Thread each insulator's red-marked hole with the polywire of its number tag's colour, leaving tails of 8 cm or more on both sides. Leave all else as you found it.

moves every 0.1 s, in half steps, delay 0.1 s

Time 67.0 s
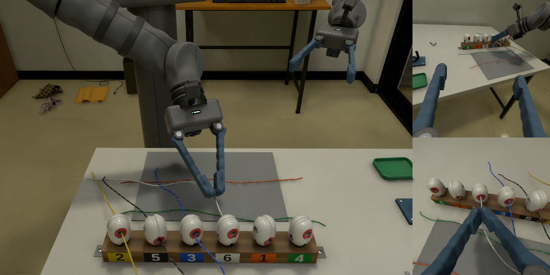C535 R507609361526563427406500466000e421522415 L571589446454527416412500548124e606531574

R513506462
R508504473
R504502485
hold
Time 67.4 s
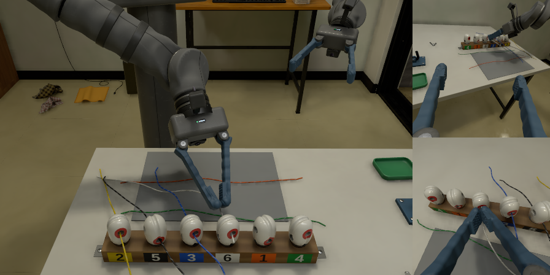C535 R509609356526563427406500466000e423523415 L571589446454527416412500548124e606531574

hold
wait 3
R500500500500500500528
hold
hold
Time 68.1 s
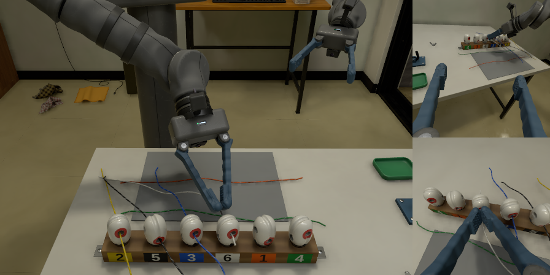C535 R509609355526563427406500466000e423523415 L571589446454527416412500548124e606531574

hold
hold
hold
R498504504500496500500
R495510511501490502500
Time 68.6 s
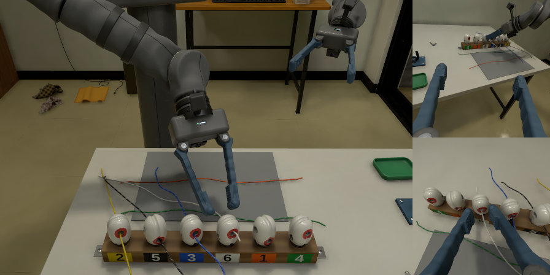C535 R509609355526563427406500466028e423523415 L571589446454527416412500548124e606531574

R489518519505480504500
R483524528508470504500
R477528534511464505500e438498491
R475530538512460507500e430502492
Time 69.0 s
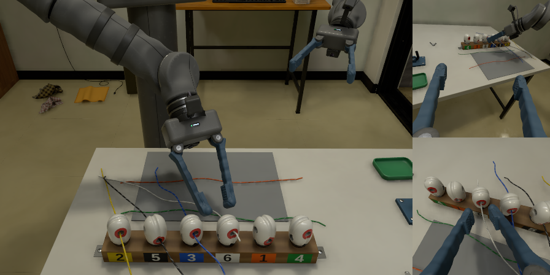C535 R507612358533566432410499456028e419523415 L571589446454527416412500548124e606531574

R471532543511458505500
R465532548508458504500
R460532548506460501500
R463526542503468501500
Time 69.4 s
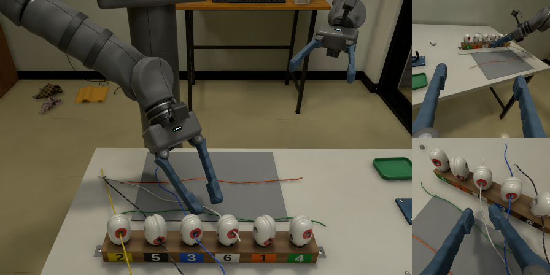C535 R502618366546570446424499435028e405523414 L571589446454527416412500548124e606531574

R472518531503476501500
R483510518
hold
hold
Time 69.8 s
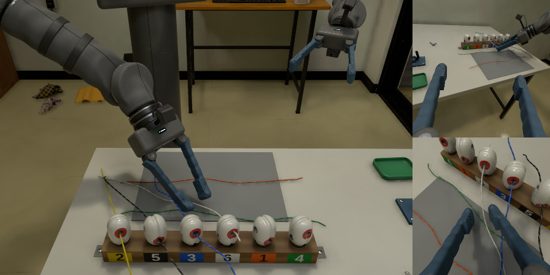C535 R498620370551571451431500427028e399524414 L571589446454527416412500548124e606531574

hold
hold
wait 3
R500500500500500500472
hold
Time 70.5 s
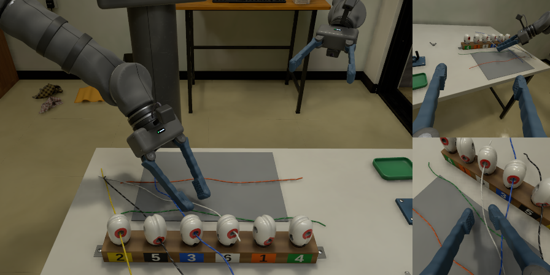C535 R498620370551571452431500427028e399523414 L571589446454527416412500548124e606531574

hold
hold
hold
hold
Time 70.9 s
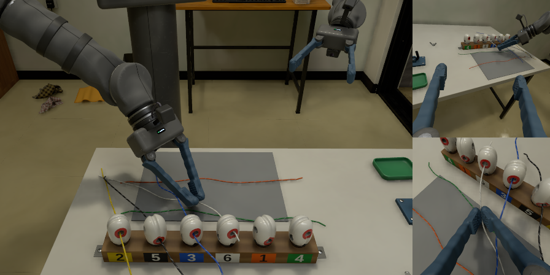C535 R498620370551571452431500427000e399523414 L571589446454527416412500548124e606531574

hold
R508494490500504500500
R518486476502512503500e531488499
R529478464503518505500e547486498
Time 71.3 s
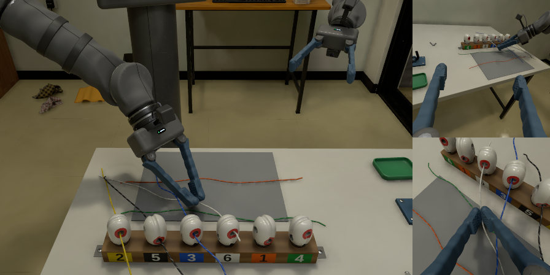C535 R499620369551571451431500428000e400523414 L570589446454527416412500548124e606531574

R533474456506522506500e559482499
R535472452506526506500e563484501
R536474449506528506500e563494504
R534478453506528506500e561500505
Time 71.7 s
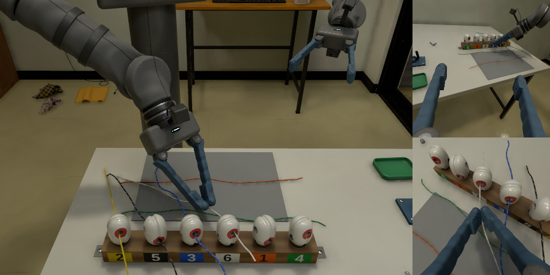C535 R504615361541574447421500439000e410521414 L571589446454527416412500548124e606531574

R528482459506526506500
R520488472505520504500
R512492482
R504496492
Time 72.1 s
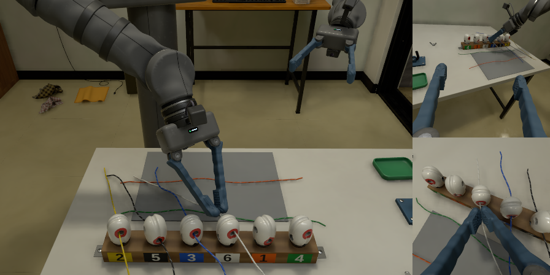C535 R508613356533577445414500448000e418521414 L571589446454527416412500548124e606531574

hold
hold
hold
hold
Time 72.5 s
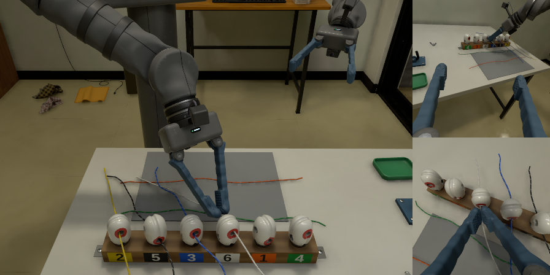C535 R508613355533577445414500449000e419521415 L571589446454527416412500548124e606531574

hold
hold
R500500500500500500528
hold
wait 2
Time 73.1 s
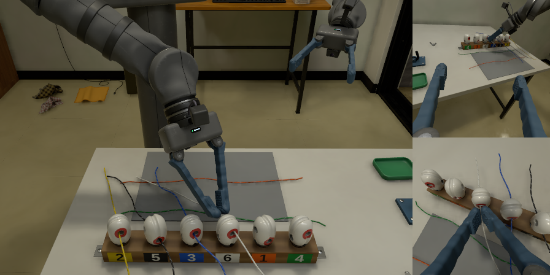C535 R508613355533577445414500449006e419521415 L571589446454527416412500548124e606531574

hold
hold
R498504504499498498500
R488514518495492496500
R480522531490488492500
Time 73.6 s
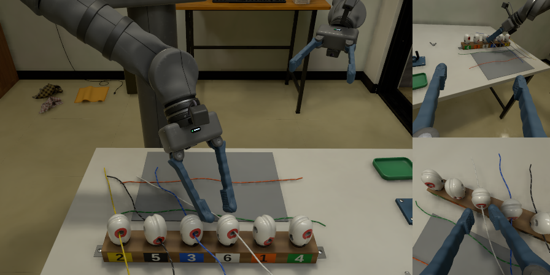C535 R508613356533576445414500449028e417521414 L571589446454527416412500548124e606531574

R476526540487484492500
R480520535488486493500
R488514525492490496500
R493506512
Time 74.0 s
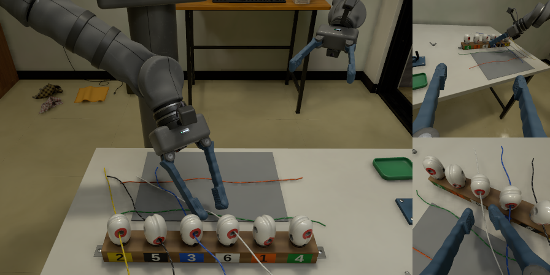C535 R505617361539572443418500443028e410525414 L571589446454527416412500548124e606531574

hold
hold
hold
R500500500502500499472
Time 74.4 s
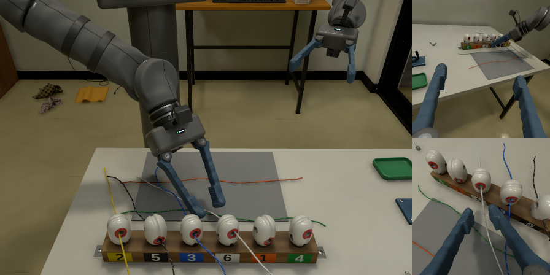C535 R504617362542571443419500441028e408526414 L571589446454527416412500548124e606531574

hold
R500500500
hold
hold
hold
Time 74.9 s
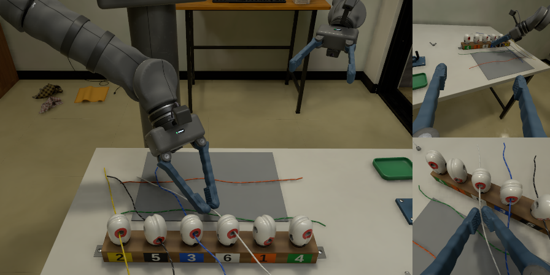C535 R504617362542571443419500441001e408526414 L571589446454527416412500548124e606531574

hold
R506496494501502502500
R510490483505508504500
R517484474506512506500
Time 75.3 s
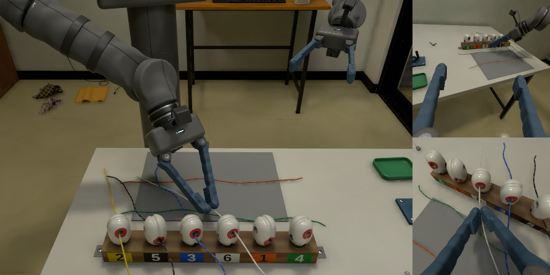C535 R504617362541571443419500441000e409526414 L570589446454527416412500548124e606531574

R518480469509516506500
R518482469509516506500
R517484474509514506500
R512490482
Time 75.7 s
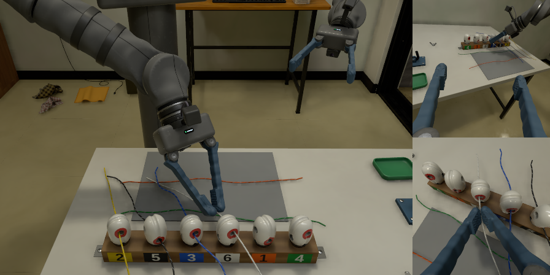C535 R507615358535574443415500447000e415522414 L571589446454527416412500548124e606531574

hold
hold
hold
hold
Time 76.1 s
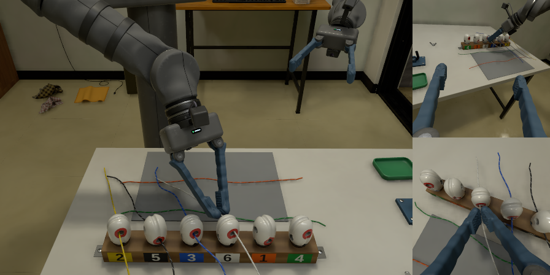C535 R508613355532577444413500451000e419521415 L571589446454527416412500548124e606531574

R500500500500502500516
hold
R500500500
hold
hold
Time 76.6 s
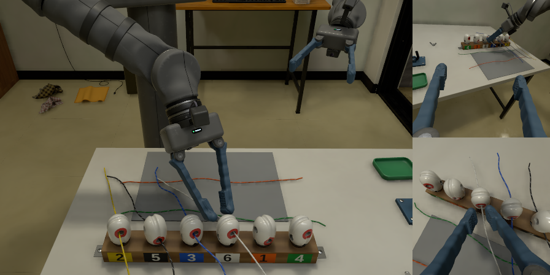C535 R508613355531577444413500451016e420521415 L571589446454527416412500548124e606531574

R495484511
R490464524
R494456541500492500500
R504462553501482497500
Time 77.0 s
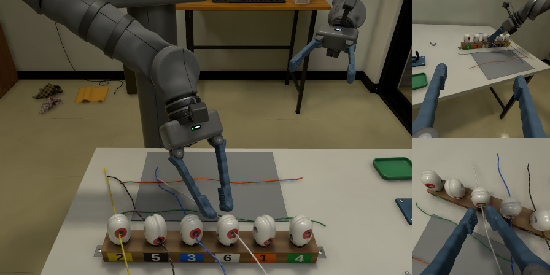C535 R507610357532576444413500451016e417518414 L571589446454527416412500548124e606531574

R517478558502470496500
R528494556503462493500
R535508556504458492500
R540516555506454491500
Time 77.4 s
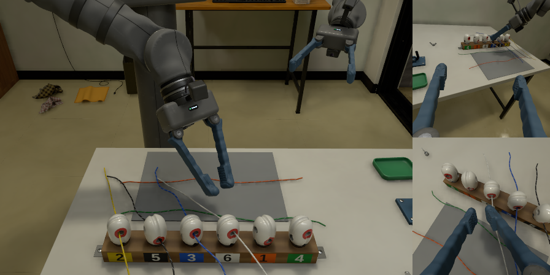C535 R510607365540576449420502440016e413515414 L571589446454527416412500548124e606531574

R542520556506454491500
R542520556504452492500
R542520556504452492500
R542520559504452492500
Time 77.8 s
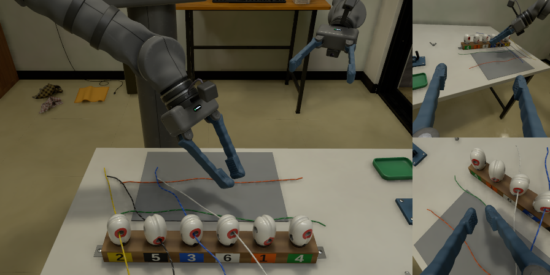C535 R516610374554575463437507422016e412517414 L571589446454527416412500548124e606531574

R543520560505452489500
R543518553505454489500e603434524
R540512548502456489500e600446527
R534512547503458493500e574474520
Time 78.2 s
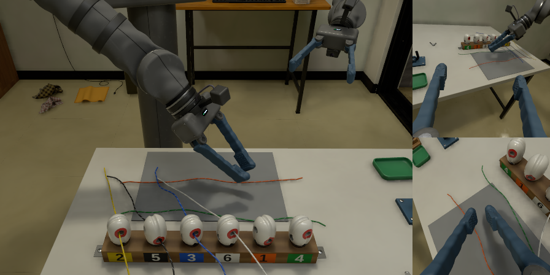C535 R524613383566573480460511409016e420511415 L570589446454527416412500548124e606531574

R528514549504460495500e547504512
R528518549506460494500e533524507
R530522548506460494500e528538505
R524528539504468495500e518546502
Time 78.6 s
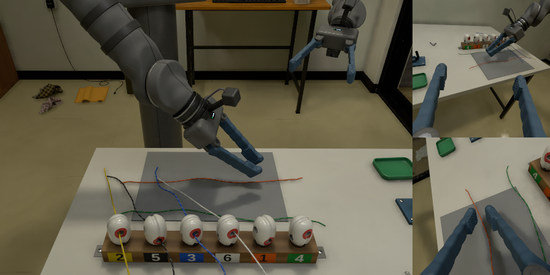C535 R530615391572570499486514402016e432511418 L571589446454527416412500548124e606531574

R517534529503478498500e510550501
R511540519502488499500e502552499
R507540510e496550498
R502530503
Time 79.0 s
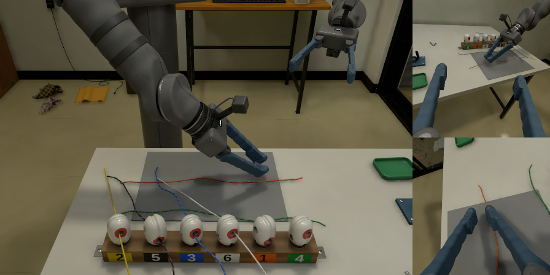C535 R533621396572569510498516401016e433519418 L571589446454527416412500548124e606531574

hold
hold
hold
hold
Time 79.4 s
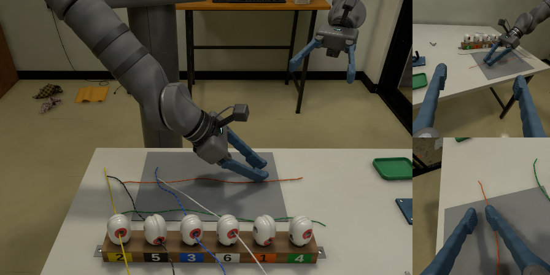C535 R533624396572568510498516401016e432521418 L571589446454527416412500548124e606531574

R513502498
R526502499e516514506
R539500500e523520509
R547502502e527524511
R544502501e529524512
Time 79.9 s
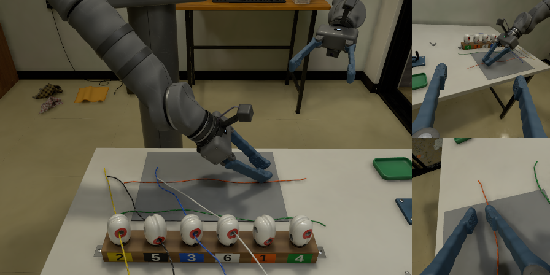C535 R536624396572569510498516401016e434522418 L570589446454527416412500548124e606531574

R542500501499498498500e528520513
R539494498494496499500e524512510
R530490492487494499500
R526492485479490497500
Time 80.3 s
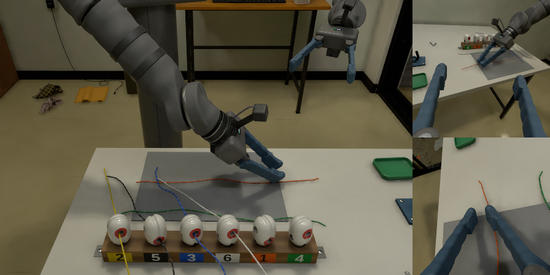C535 R543623396572569510500514401016e440525420 L571589446454527416412500548124e606531574

R521498481474488498500e507514503
R515512483477490498500e505524504
R511524488
R506522494
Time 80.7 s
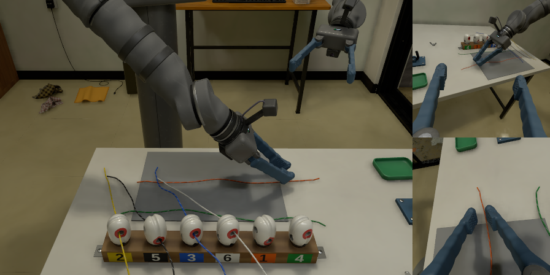C535 R546624393572569505506502400016e441528421 L571589446454527416412500548124e606531574

hold
hold
hold
R500504500500500500492
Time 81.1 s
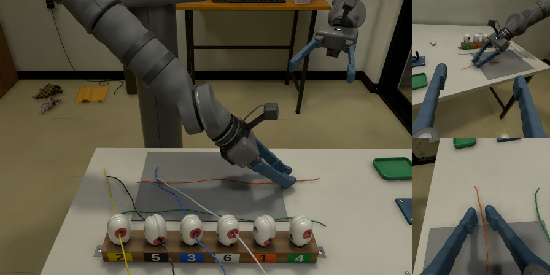C535 R547625393572569504506500400016e441530421 L570589446454527416412500548124e606531574

R500504500500500500492
R500504500500500500492
hold
R500504500500500500494
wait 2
